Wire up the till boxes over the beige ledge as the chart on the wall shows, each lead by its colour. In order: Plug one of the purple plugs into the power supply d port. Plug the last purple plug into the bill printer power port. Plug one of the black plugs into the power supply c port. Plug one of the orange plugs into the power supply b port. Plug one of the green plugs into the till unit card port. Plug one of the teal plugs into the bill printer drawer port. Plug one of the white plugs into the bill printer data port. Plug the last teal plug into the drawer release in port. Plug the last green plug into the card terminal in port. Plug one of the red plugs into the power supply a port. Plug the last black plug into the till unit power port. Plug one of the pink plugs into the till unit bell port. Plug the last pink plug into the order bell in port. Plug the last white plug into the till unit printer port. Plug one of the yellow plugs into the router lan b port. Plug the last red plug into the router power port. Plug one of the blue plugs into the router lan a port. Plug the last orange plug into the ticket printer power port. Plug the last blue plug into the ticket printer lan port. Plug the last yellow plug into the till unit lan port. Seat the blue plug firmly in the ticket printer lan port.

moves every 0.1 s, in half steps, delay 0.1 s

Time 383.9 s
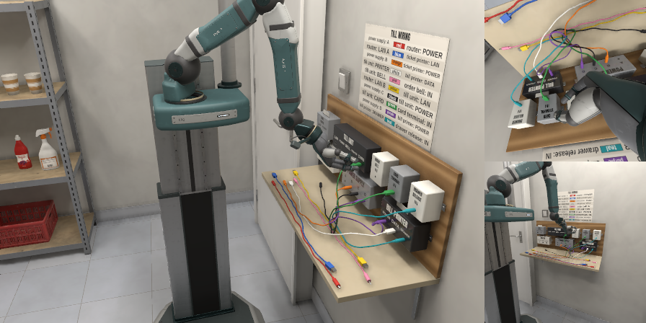C524 R583624524578508438526586544010t515529624i515565626m506543574e520507551

R471476519526518490500
R471476519526518490500
R471476519527518492500
R471476519527518492500
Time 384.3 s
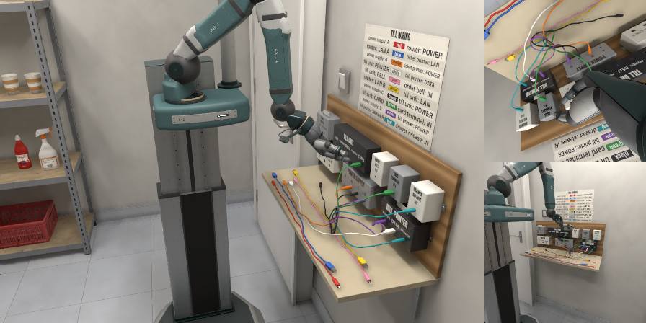C524 R576619528570517430538573556010t515529624i515565626m506543574e516501554

R473478518525516491500
R483486512515510495500
hold
hold
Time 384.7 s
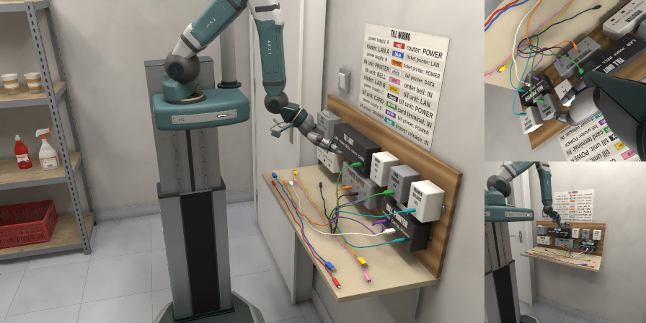C524 R571616531564525427547563562010t515529624i515565626m506543574e511495557

hold
hold
Rt500496501i500506501
Rt500483502i499519502
Rt500469501i499530500
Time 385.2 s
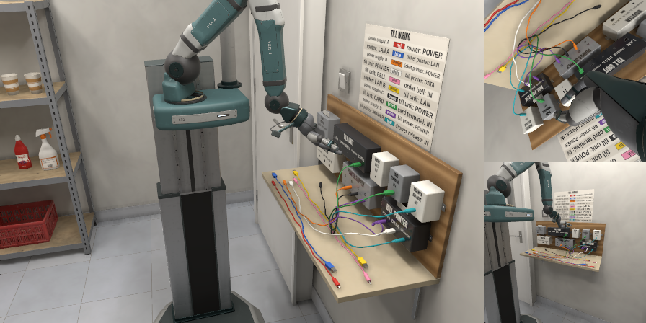C524 R571616531564525427547563562011t515528624i515566626m506543574e511495557

Rt500466498i500531497
Rt500474496i501522496
hold
hold
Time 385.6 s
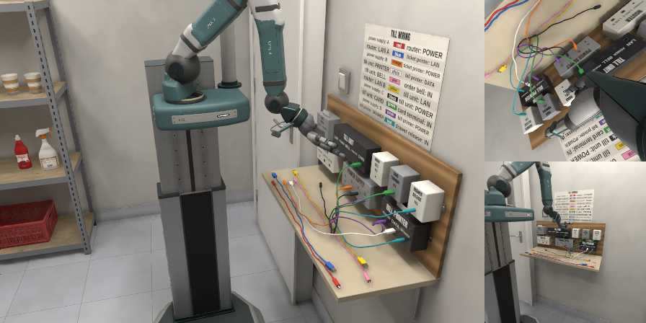C524 R571616531564525427547563562064t515493624i515601625m506543574e511495557

hold
Ri500501500
hold
B506500500
B520500500
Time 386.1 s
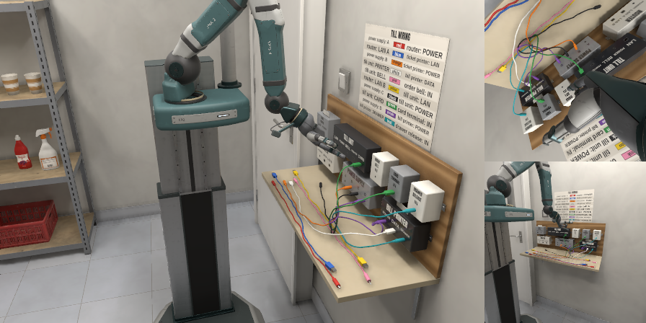C524 R571616531564525427547563562072t515488623i515606624m506543574e511495557

B535500500
B543500500
B539500500
R499500503 B526500500
